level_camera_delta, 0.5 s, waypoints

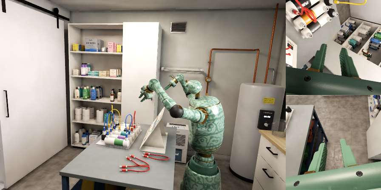R 276 278 2077, -74 67 2, -4 -8 100, 28. L -1 299 1512, -47 70 54, -43 -71 55, 28. Base. Camera 642, 1 17 98, 100 -4 0

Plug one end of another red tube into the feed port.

R500500500 L483570342523447461500 B500500500
